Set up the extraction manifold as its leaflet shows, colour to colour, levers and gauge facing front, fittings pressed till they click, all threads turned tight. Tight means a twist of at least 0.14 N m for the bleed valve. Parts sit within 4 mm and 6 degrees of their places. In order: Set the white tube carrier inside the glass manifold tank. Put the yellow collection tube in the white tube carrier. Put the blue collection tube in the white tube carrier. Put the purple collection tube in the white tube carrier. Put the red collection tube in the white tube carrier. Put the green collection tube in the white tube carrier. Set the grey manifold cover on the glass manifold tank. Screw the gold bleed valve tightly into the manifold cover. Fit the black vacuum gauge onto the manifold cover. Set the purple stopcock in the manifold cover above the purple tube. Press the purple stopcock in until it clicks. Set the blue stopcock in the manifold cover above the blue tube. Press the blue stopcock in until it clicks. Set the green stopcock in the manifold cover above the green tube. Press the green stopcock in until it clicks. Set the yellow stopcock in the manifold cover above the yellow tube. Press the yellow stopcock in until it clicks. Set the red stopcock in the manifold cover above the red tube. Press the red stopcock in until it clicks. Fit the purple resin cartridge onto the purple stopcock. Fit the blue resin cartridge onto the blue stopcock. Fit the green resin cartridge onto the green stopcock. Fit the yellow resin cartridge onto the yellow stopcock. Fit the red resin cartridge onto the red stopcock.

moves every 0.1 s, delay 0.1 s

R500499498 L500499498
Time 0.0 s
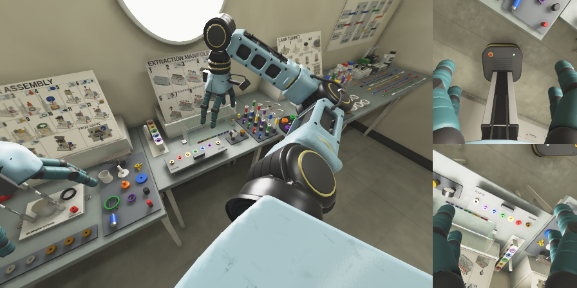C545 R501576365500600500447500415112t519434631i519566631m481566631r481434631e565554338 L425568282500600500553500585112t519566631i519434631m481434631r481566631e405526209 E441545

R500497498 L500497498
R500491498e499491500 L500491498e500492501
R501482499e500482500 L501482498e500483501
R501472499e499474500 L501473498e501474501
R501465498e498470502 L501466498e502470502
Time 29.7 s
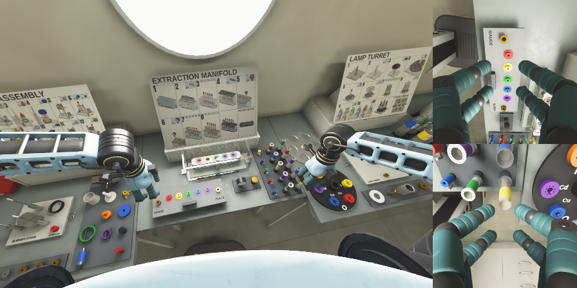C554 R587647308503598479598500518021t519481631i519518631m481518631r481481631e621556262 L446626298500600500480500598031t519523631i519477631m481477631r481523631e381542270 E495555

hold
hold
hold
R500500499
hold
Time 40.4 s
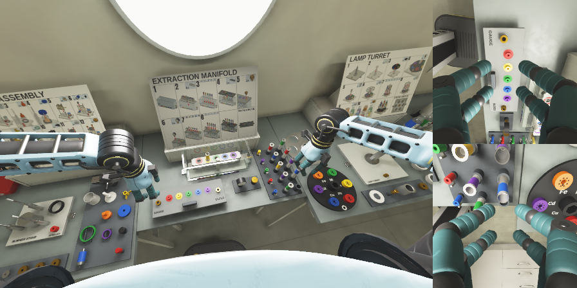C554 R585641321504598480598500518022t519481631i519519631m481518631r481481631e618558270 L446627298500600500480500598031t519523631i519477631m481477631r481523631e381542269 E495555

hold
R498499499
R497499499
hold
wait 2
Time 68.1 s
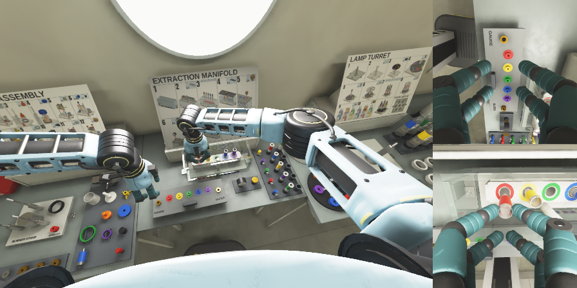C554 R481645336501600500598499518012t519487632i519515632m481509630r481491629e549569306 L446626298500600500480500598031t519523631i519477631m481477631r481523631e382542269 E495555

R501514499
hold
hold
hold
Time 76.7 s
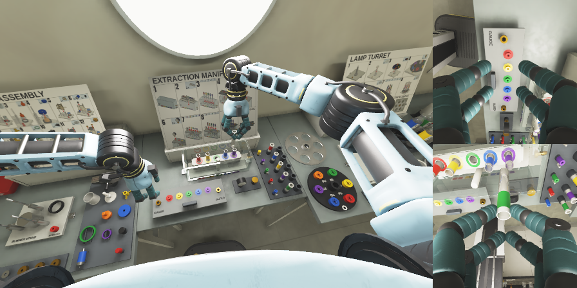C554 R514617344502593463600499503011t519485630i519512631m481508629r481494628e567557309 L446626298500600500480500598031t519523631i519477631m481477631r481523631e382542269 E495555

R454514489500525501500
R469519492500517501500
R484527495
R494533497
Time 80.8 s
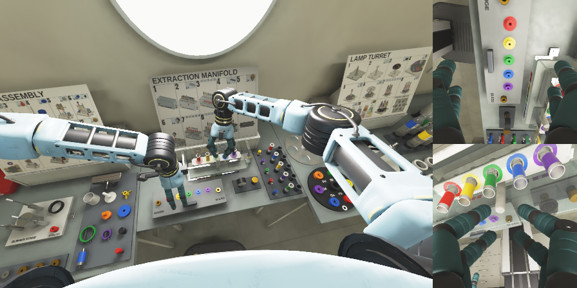C554 R505639338495593464599500486030t519477631i519523631m481520631r481480630e560568307 L467636302499600499480501598112t519565631i519435631m481435632r481565631e399547287 E495555

R567492475502467500500m500502500 L510540500e518522510
R569497475501466500500 L504543499e513524506
R570501475501465500500 L501542499e511523504
R570504476501464500500 L500533499
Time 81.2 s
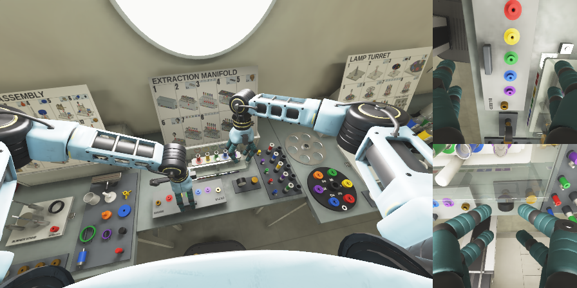C554 R525637331506594467598500520029t519477631i519523631m481522631r481478631e578564304 L471648302500600499480501598112t519565631i519434631m481435631r481566631e405553292 E495555

R570505476501464500500 L499523499
R570508476501465501500 L499513498
R569510476502465501500 L499506498
R569512477502465501500
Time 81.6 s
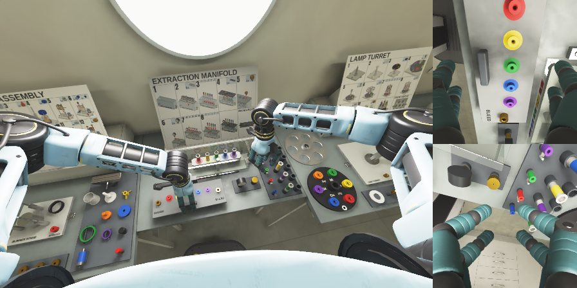C554 R547639324517595474583500555029t519477631i519523631m481523631r481477631e594561297 L470656302500600500480500598112t519565631i519434631m481435631r481566631e408558292 E495555

R568514477501465501500 L500500499
R567516478501466501500
R565519479501467501500
R563523480501467501500
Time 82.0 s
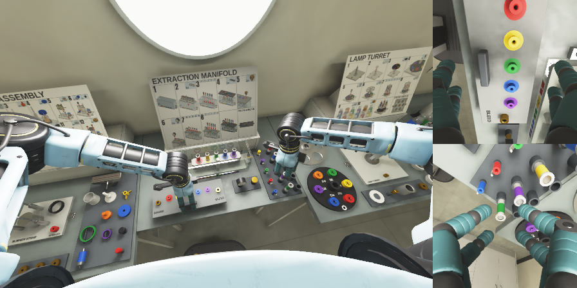C554 R568643318523596484558500582029t519477631i519523631m481523631r481477631e609559285 L470656302500600500480500598112t519565631i519434631m481435631r481566631e407559292 E495555

R559527481501469502500
R549530484500474501500
R537531487500481501500
R522527492500488500500
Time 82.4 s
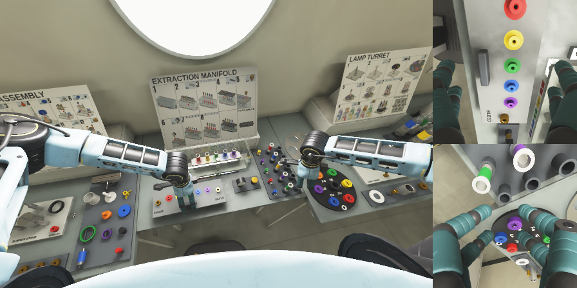C554 R586652313525597492529500596029t519477631i519523631m481523631r481477631e617558272 L470656303500600500480500598112t519565631i519434631m481435631r481566631e407559293 E495555

R510521496
R503512498
hold
hold
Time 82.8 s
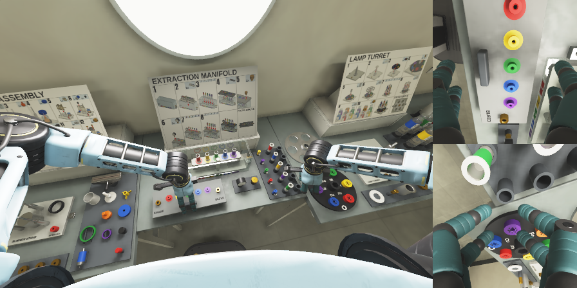C554 R590659311525597494522500598029t519477631i519523631m481523631r481477631e618559270 L470656303500600500480500598112t519565631i519434631m481435631r481566631e407559292 E495555

hold
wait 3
R497500499
hold
hold
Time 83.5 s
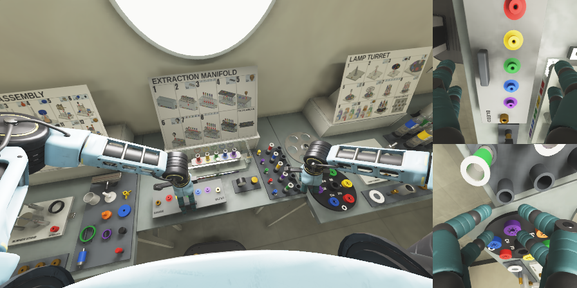C554 R590659311525597494522500598029t519477631i519523631m481523631r481477631e618560270 L470656303500600500480500598112t519565631i519434631m481435631r481566631e407559292 E495555

R499499499
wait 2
R499508499
R500516500
R500521499
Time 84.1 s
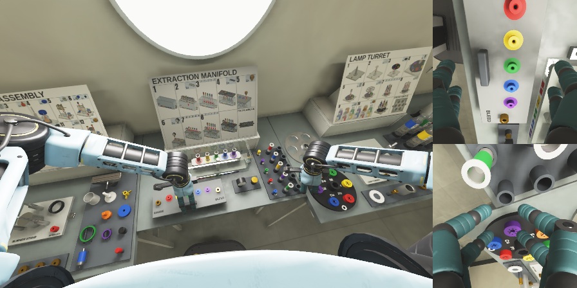C554 R590659312525597494522500598029t519477631i519523631m481523631r481477631e618560270 L470656303500600500480500598112t519565631i519434631m481435631r481566631e407559292 E495555

R500519500
R499513499
hold
R499502499
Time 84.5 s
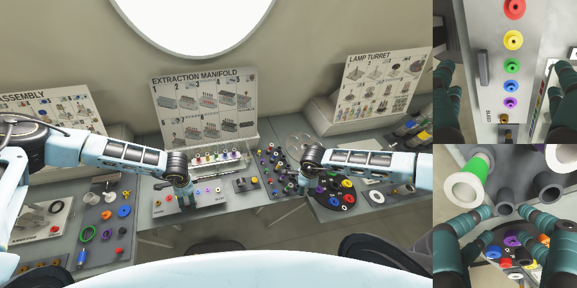C554 R590666311526596494522500598029t519477631i519523631m481523631r481477631e616562273 L470656303500600500480500598112t519565631i519434631m481435631r481566631e407559292 E495555

hold
hold
Rt500504500i500495500m500496500r500505500
hold
Rt500504500i500495500m500496500r500505500
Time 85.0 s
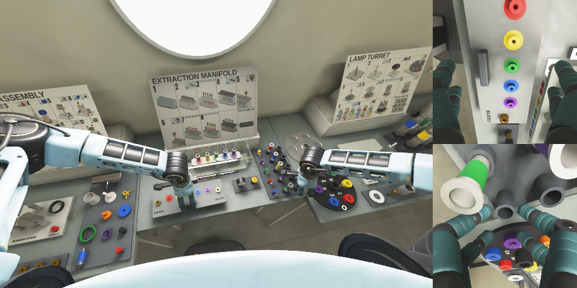C554 R590666312525597494522500598028t519478631i519522631m481522631r481478631e616563273 L470656303500600500480500598112t519565631i519434631m481435631r481566631e407559292 E495555

Rt500504500i500495500m500496500r500504500
Rt500499500i500499500m500498500r500501500
Rt500509497i500485494m500487495r500514494
Rt500518492i500471485m500474487r500527486
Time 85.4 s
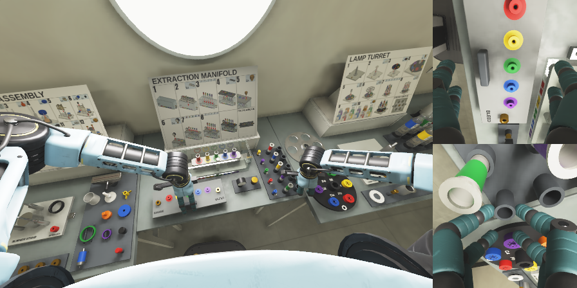C554 R590666312525597494522500598021t519481631i519519632m481517631r481483631e616563273 L470656303500600500480500598112t519565631i519434631m481435631r481566631e407559292 E495555

Rt500525487i500463477m500467479r500534478
Rt500524488i500464478m500476485r500524484
Rt500522490i500467482m500480488r500520488
Rt500515494i500475488m500488494r500512494
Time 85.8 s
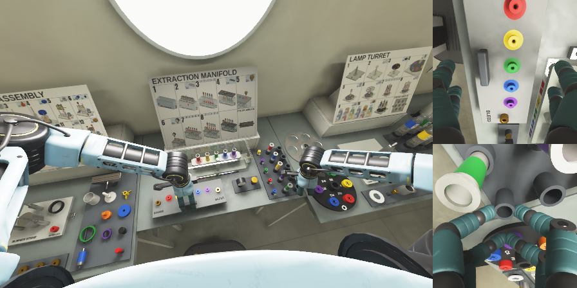C554 R590667311526597494522500598016t519484629i519516630m481506626r481496626e615563273 L470656303500600500480500598112t519565631i519434631m481435631r481566631e407559292 E495555

Rt500510497i500483493m500495498r500505498
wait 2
R501499495i500483494r500505498
R504499491
R506499487t500510497i500484494m500495498
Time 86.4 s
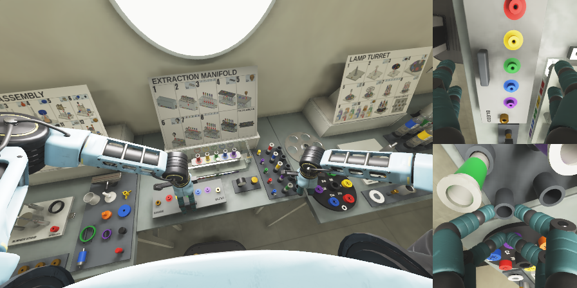C554 R590666311526597494522500598017t519483630i519517631m481507627r481495627e616563273 L470656303500600500480500598112t519565631i519434631m481435631r481566631e407559292 E495555

R506499486r500505498
R504499488t500509497m500496499r500504498
R502499493i500485494m500497499r500503499
Rt500508498
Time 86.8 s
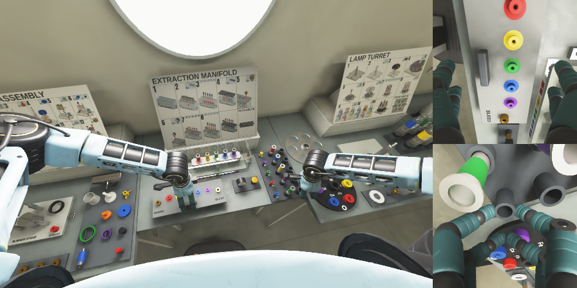C554 R592666308526597494522500598018t519483630i519517631m481507627r481495627e617562270 L470656303500600500480500598112t519565631i519434631m481435631r481566631e407559292 E495555

Ri500486495m500497499r500502499
Rm500498499
Rt500507497i500487495r500502499
Rt500505498i500490497m500499500r500501500 L499501499
Rt500502499i500497499 L499508499
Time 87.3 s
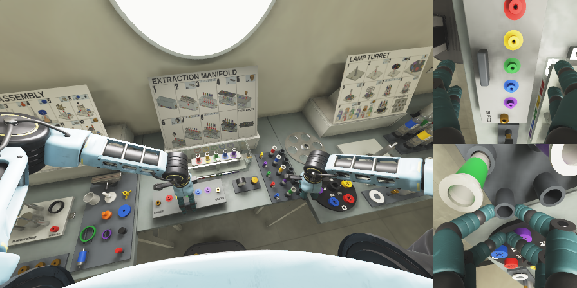C554 R592666307525597494522500598018t519483631i519517631m481508628r481494627e618562270 L470656303500600500480500598112t519565631i519434631m481435631r481566631e407559292 E495555

R499497499t500499500i500501500m500501500r500499500 L499516499
R499489499t500497500i500503500m500503500r500497500 L499525499
R498479500500500501500t500495500i500505500m500505500r500495500 L500530498
R494465502501498503500t500492500i500507500m500512502r500487502 L499528499
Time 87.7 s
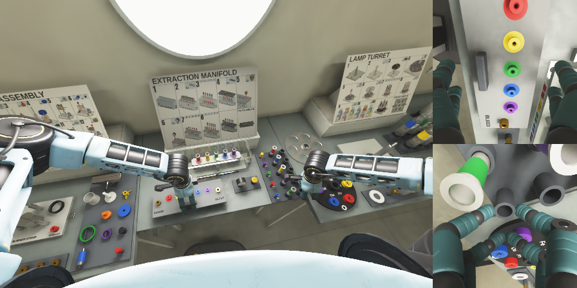C554 R592666307525597494522500598022t519481631i519519631m481509628r481493628e618561269 L470660303500600500480500598112t519565631i519434631m481435631r481566631e408561292 E495555

R487455506501496506500t500496501i500505500m500512503r500486503 L499523498
R479449510502493509500i500502500m500510503r500488503 L499514499
R472448514502490513500m500507502
R468452516502489515500r500496501
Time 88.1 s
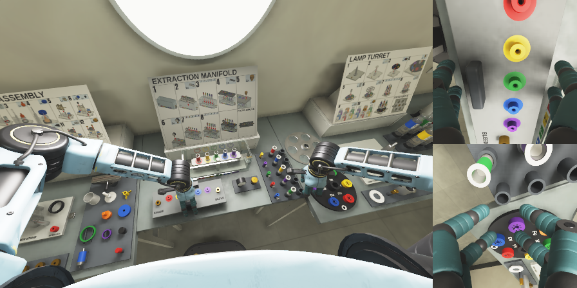C554 R589654309521598496519500598033t519475631i519525631m481520630r481480630e620557264 L470668303500600500480500598112t519565631i519434631m481435631r481566631e411566292 E495555

R467459517501488515500
R471472515501490513500r500498500
R477485511500492510500
R485497507500495507500
